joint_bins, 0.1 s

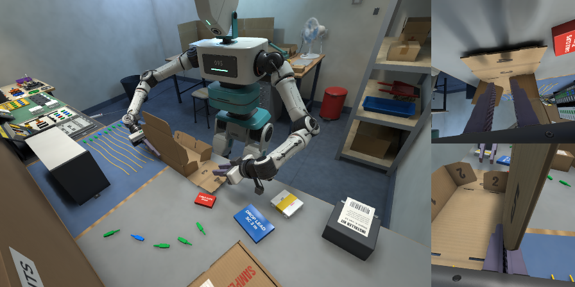R joints 67 48 -94 71 -25 53 -101, 526 -129 51, 7 89 -45, 100 -8 0, 2. L joints 30 42 -22 78 104 -91 96, 467 205 68, -6 -84 -54, 100 -8 1, 27. Torso joints 360. Base. Camera 900 610 660, -58 -54 -60, -62 78 -11

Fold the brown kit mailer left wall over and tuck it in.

123 128 133 123 135 135 121 0 116 136 136 129 135 126 119 134 128 128 128 128
